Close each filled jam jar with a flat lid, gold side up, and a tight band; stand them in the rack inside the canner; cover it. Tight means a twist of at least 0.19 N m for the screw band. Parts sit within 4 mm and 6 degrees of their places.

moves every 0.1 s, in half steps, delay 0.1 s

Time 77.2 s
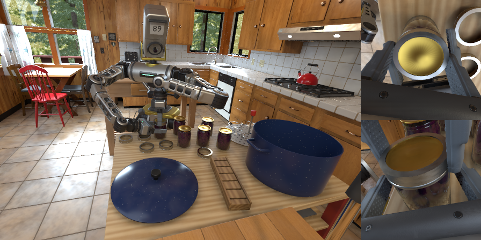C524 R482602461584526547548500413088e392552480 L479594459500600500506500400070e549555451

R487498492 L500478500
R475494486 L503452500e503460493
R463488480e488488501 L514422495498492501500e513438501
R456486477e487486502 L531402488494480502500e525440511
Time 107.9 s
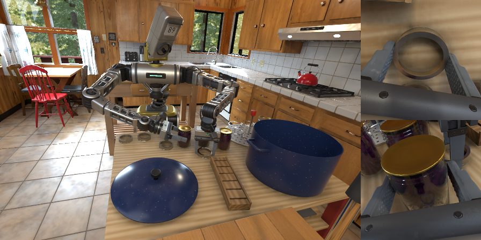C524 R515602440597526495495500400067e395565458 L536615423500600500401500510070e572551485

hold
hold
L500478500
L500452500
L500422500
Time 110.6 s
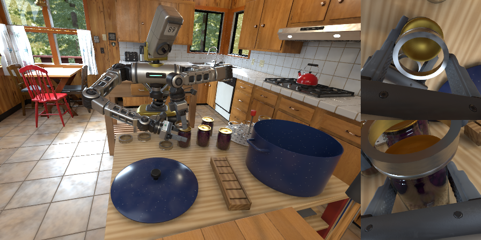C524 R515602440597526495495500400067e395565458 L509588439520598506530500405070e559528475

L511512505
L511508505
L511504502500500503500
L507502503497500510500
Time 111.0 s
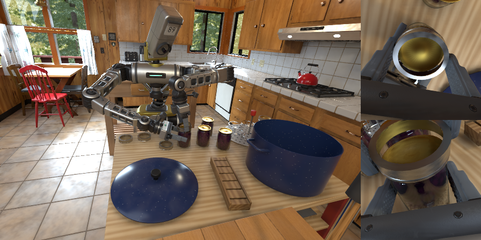C524 R515602440597526495495500400067e395565458 L511590440519598506530500405070e561529477

L501504502495500516500
L500508500492500520500
L500510500492500523500
L499512498495500516500
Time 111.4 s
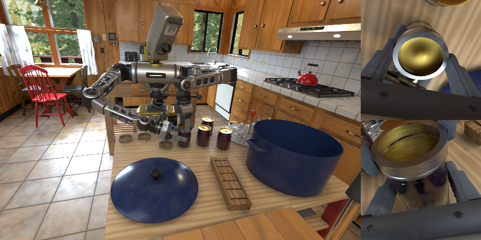C524 R515602440597526495495500400067e395565458 L512591440507600501530499405070e568532482

L499512498499508508500
L499508498500546503500
L499508498498586501500
L499508498500606500500
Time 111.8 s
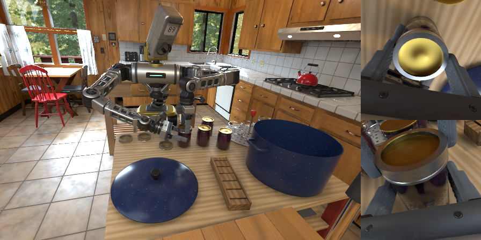C524 R515602440596526495495500400067e395564458 L512593440501600500507500400069e570534483

L499508498500610500500
L497506500500612500500e500502500
L497506500500612500500
L497506500501610502500
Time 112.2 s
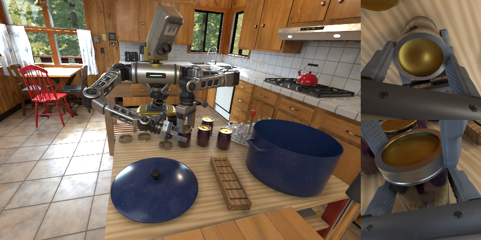C524 R515602440596526495495500400067e395565458 L512593440500600499432500427069e570535483

L498506501501610502500
R500500500500498500500 L498506501500612500500
R498500501500496500500 L498506501500612500500
R498500501500492500500 L500504500501610502500e500500500
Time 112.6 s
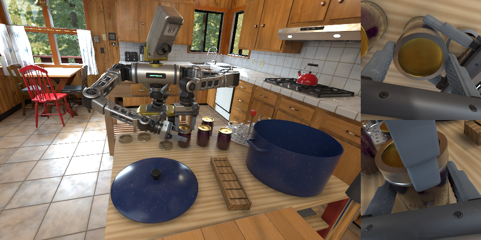C524 R515602440597526496496500400067e395564458 L512593440500600499400500501069e570537483

R500500500500488500500 L500504500500610500500
R500500503500482500500 L500504500500612500500
R500500503500480500500e520474490 L501504502502612499500
R500500503500478500500 L503504500500610500500
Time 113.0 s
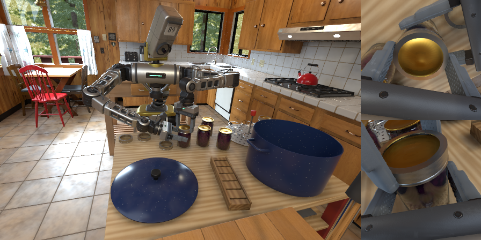C524 R515602440596526506506500400067e398560456 L511593440499600500433500574069e570537482

R500500503500476500500 L503502500500610500500
R500500503500474500500 L503502500502610499500
R498500504500474500500 L502502499502610499500
R498500504500474500500 L502502499500610500500
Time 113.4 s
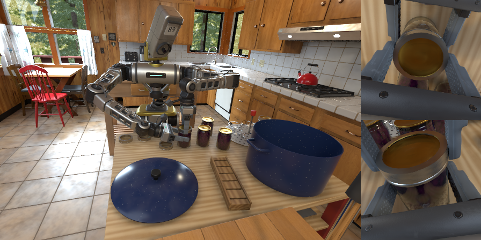C524 R515602441594526524524500403067e405557455 L511593440499600500509500600069e570538482

R498500504500474500500 L503502500500610500500e500500500
R499500506500476500500 L503502500499610498500
R498500504500478500500 L503502500499610498500
R498500504500482500500 L502502499502610499500
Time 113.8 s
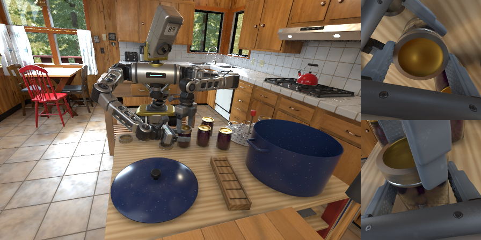C524 R514602441587525542543500410067e412557455 L511594440500600500586500552069e570539482

R500500503500486500500 L502502499500610500500
R500500503498490501500 L502502499499610498500e500500500
R500500503500494500500 L502500499500610500500
L502500499500608500500
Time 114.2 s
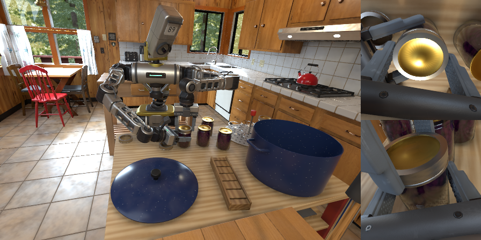C524 R514602441584526548550500413067e416557455 L512594440500600500598500482069e570539482

R500500503500498500500 L502500499500602500500
L500500500500564500500
L499500498500524500500
hold
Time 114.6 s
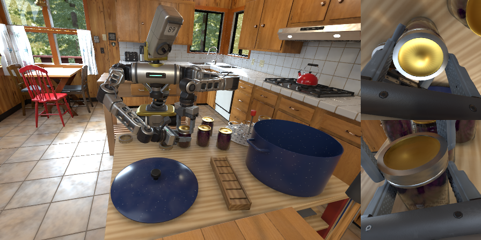C524 R514602441585525547548500412067e416557455 L512594440500600500574500433069e570540482

hold
R500500503
hold
R500500503498494501521
hold
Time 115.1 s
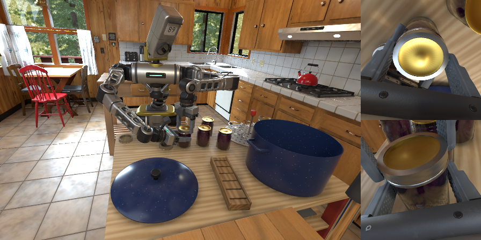C524 R514602442584526547549500413084e416557455 L512594440500600500573500431069e570540482

hold
hold
hold
hold
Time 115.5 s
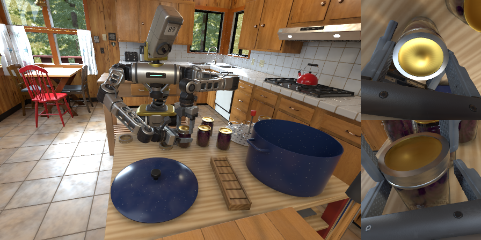C524 R514602442583526549550500414088e417557455 L512594440500600500572500430069e570540482

R487496492 L500476500
R474492484 L501448502e500468503
R462488478 L506416508497494500500
R456486477e479484495 L514394519494486499500
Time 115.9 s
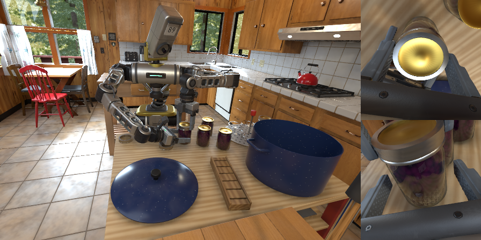C524 R509601439583526549550500414088e413556454 L512584441500600500573500432069e570535483

R462488478 L531390539493472500500
R470490482 L548400556488456501500
R484496492 L568432574485442503500
L584462585484430505500
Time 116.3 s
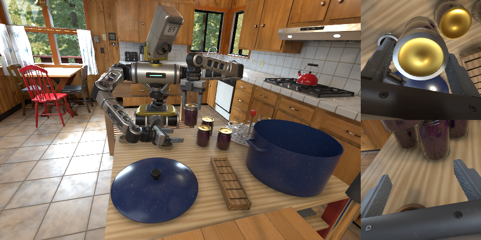C524 R503598435583526549550500414088e410554454 L522564452501600491590496457069e580527496

R501500502 L594482590483422507500
L597492590484422512500
L599496586488420514500
L606498579493420515500
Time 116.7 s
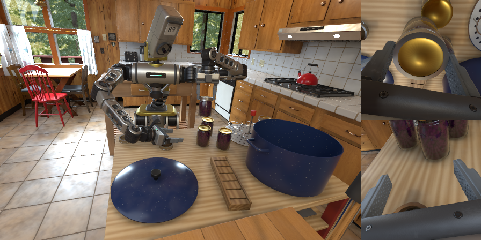C524 R503598435583526549550500414088e410554454 L543562472501598480599502515069e594534525

L614500568497420517500
L619502562500418517500
L623504554502418516500e487550605
L625504550502420516500e482538585
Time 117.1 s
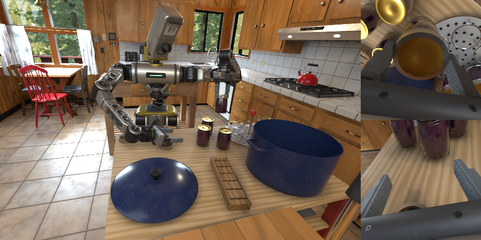C524 R503599435583526549550500414088e410554454 L572563486501598480566514573069e594545552

L628504543508420514500e484510566
L631504538514420512500e488480545
Re500500500 L632504533518422512500e492462523
L629504528520426508500e499458498
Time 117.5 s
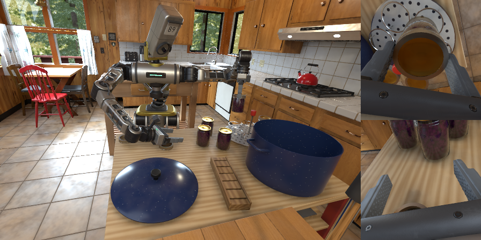C524 R503599435583526549550500414088e410554454 L600564495499600492513508599069e591543563

L603502519520442503500e503462483
L571500513514460502500e504472482
L536500506507478500500e501486492
hold
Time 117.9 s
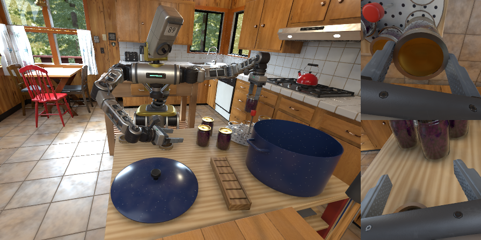C524 R503598435583526549550500414088e410554454 L612564497499600500487500599069e592537560

hold
hold
hold
hold
L500518500
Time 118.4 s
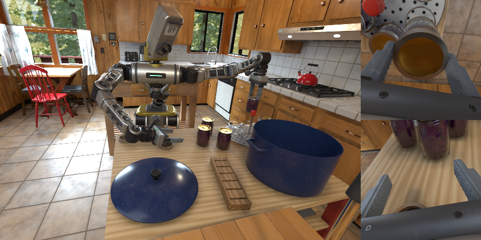C524 R503599435583526549550500414088e410554454 L613564497499600500487500599069e592537560

L499540498e493486517
L499560498
L498572501
L498572501
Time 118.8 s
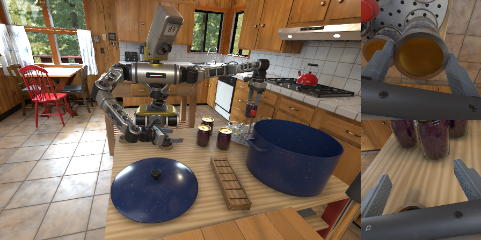C524 R503599435583526549550500414088e410554454 L613577497499600500487500599069e590534564

L498562501
L500550500
L500540500
L498526501
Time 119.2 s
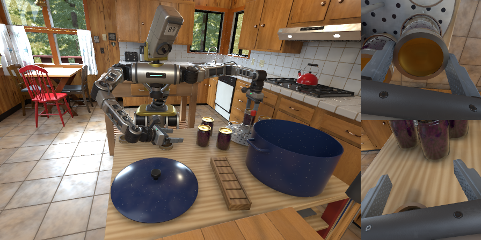C524 R503599435583526549550500414088e410554454 L613590497499600500487500599069e590534565

L498514501
L500504500
L500500500
hold
hold
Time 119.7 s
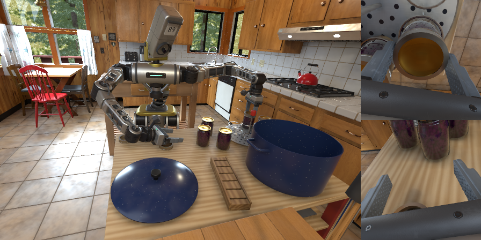C524 R503599435583526549550500414088e410554454 L612592497499600500487500599069e590534565

L500502500500500500516
hold
hold
hold
hold
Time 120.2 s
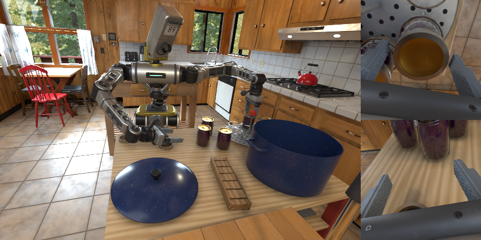C524 R503599435583526549550500414088e410554454 L612592497499600500487500599085e590534565

hold
R511502515499508506500 L500474500
R524502530498518511500 L500446500
R534502544496530515500 L495422496500498500500e504508492
R543502556493540517500 L491408491500496500500
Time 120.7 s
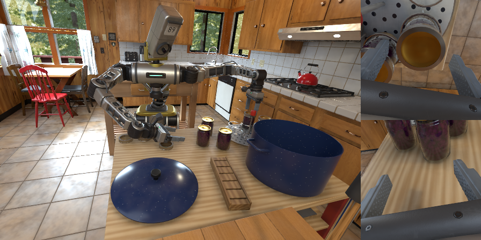C524 R508599441587533537539502408088e405549454 L612582496499600500486500599085e590534565

R546502563495546516500 L477416475500490500500
R548502566495550511500 L453438452501480502500
R548502566495552506500 L436460435501472502500
R548502566496552501500 L426484428502468499500
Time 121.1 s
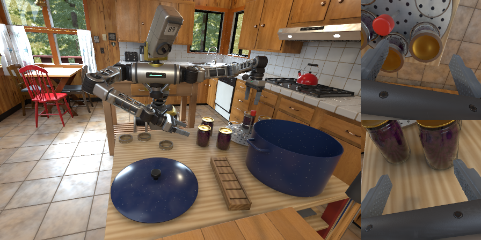C524 R520599457591542498498500400088e403547454 L601567485499600500470500595085e593537554

R548498566495552496500 L420500424502468499500
R550496570495552489500 L412510423500464500500
R552494571494554482500 L404514422498460501500
R542492561495546479500 L395518423500460500500
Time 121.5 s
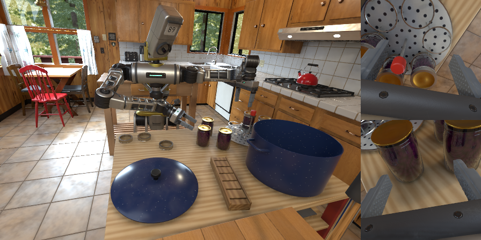C524 R531599473587532463461499408088e417570459 L581569468500600500445500583085e595543535

R529492543495532484500 L392518425500458500500
R515498521497518490500 L387520429498458501500e480514401
R506500508 L386520434498458501500e475492412
Re502498503 L382518442500458500500e472476417
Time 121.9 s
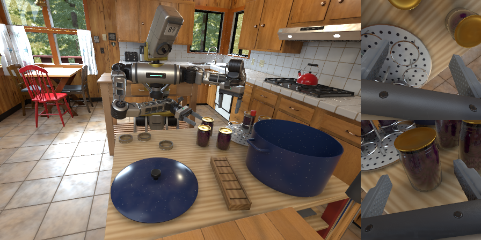C524 R533598477584526452450500413088e426580465 L559573455500600500424500565085e591546513

Re502496499 L380520451500458500500e465474417
Re502500496 L378520455500458500500e457476417
Re498508501 L376520459498458501500e446482415
L376524461498458501500e436492415
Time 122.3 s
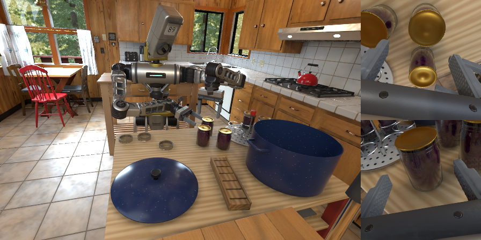C524 R533598477584526452451500413088e426581465 L533577445500600500408500539085e581541494

L377532463498458501500
L383548468498462501500
L390564478498464501500
L395578485500466500500
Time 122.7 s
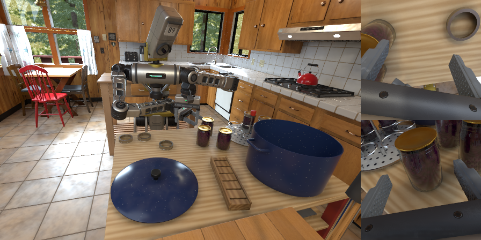C524 R533598477584526452451500413088e426581465 L507587438501600500401501510085e565543478

L400584488500470500500
L424578491498478501500
L455562496500486503500
L480538497500492503500
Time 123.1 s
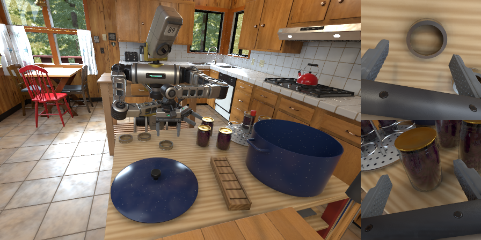C524 R533598477584526452451500413088e426581465 L490603436500600500400500493085e553551471

L494516499
hold
hold
hold
hold
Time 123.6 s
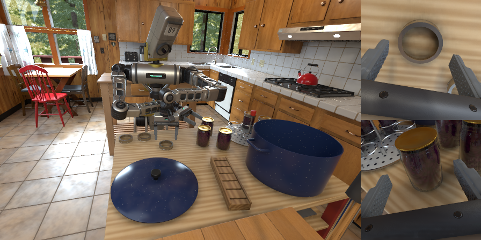C524 R533598477584526452451500413088e426581465 L489605436500600500400500492085e552552471

R511504492 L502508499
R525508484 L502520499
R542512477 L502532499
R549514472 L500538500
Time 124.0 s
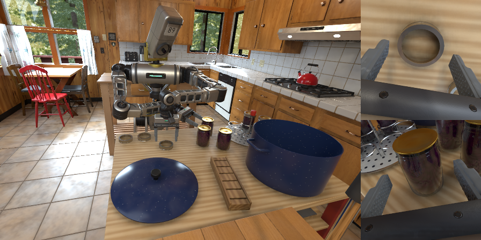C524 R539599474584526452451500413088e429581466 L490609436500600500400500492085e552554471

R544514476 L500532500
R533510481 L500520500
R521506488 L500512500
R513504493 L500510500
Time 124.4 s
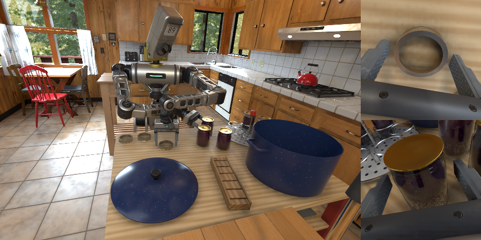C524 R546602470584526452451500413088e434581468 L489614436500600500400500492085e552557472

R506502495 L500506500
hold
R500500500
R500500503500502500466 L500500500500500500472
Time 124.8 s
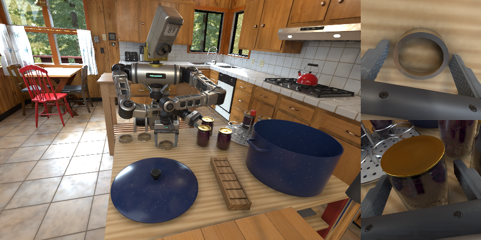C524 R547602469584526452451500413088e435581468 L489615436500600500400500492085e552557472

hold
R500500500
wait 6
R500502497
hold
hold
L503476500500498500500
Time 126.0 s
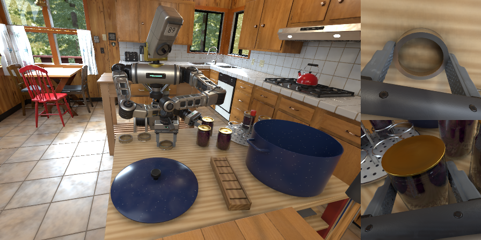C524 R547602469584526452450500413067e435581468 L489615436500600500400500492069e552557472

L509448506500492500500
L528426519500472503500
L553414533498448504500
L570408543497432507500
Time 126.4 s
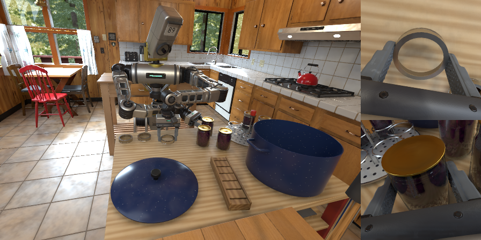C524 R547602469584526452450500413067e435581468 L494603439498600499403498477069e560551475

L580410549500424510500
L582412552503420510500
L582412552504420509500
L584414551504418509500
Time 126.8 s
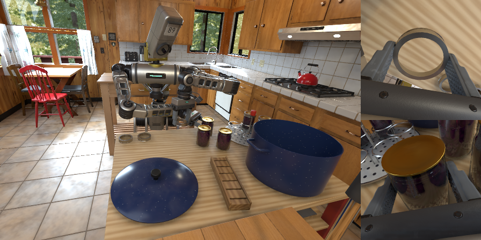C524 R547602469584526452450500413067e435581468 L511583450493600495431492428069e577544489

L588424553505416511500e563466590
L594466558508410514500
L599514562509404516500
L599548562509404516500
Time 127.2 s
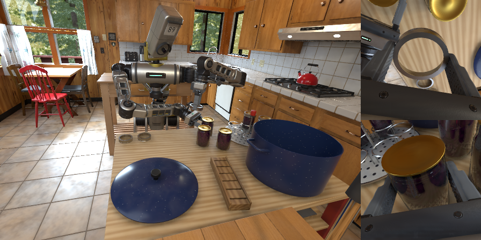C524 R547602469584526452450500413067e435580468 L530572462487599493491491401069e591541514

L590558556509412516500
L564556540508438511500
L538546522505466506500
L517528510504484502500
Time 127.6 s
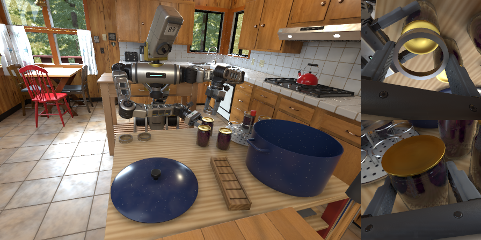C524 R547602469584526452450500413067e435580468 L547584472482598490545499411069e595542538

hold
hold
hold
L494512495
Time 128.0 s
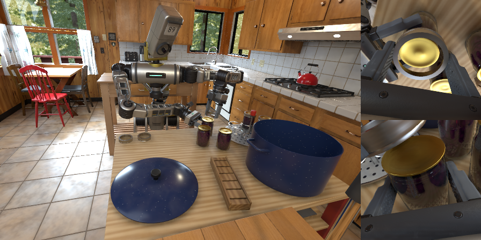C524 R547602469584526452450500413067e435580468 L548586473482598490549500413069e595542539

L486522491
L486520491
L488512494
L489506495499500498500
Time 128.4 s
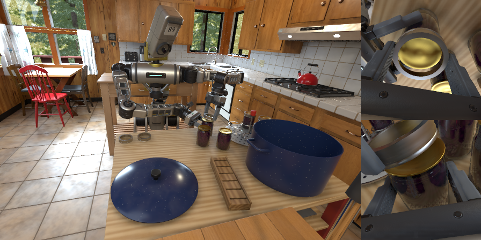C524 R547602469584526452450500413067e435580468 L546589471482598490549500413069e595543536

L491504494502502496500
L495504496506502491500
L499506498508500487500
L500506500510500480500
